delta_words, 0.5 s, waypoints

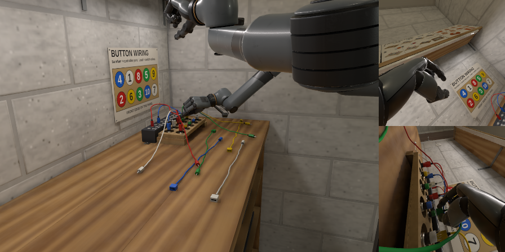R -31 289 1253, -80 59 15, -50 -49 -71, 0, tips 10 36 122, 25 60 125, 6 45 63, -14 43 57. L -37 -65 816, -46 57 68, 31 82 -48, 12, tips 16 -27 124, 25 -66 125, 6 -44 75, -13 -40 67. Base. Camera 1226, -1 27 96, 100 2 0

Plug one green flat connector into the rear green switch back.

R left 5 down 14 away 2 tipnear 3 tipright 1 close 1t510518494i498479491m500500500r500500500 L left 3 down 1 away 2 tipaway 0 open 1i500500500m500500501r500500500 B500500500
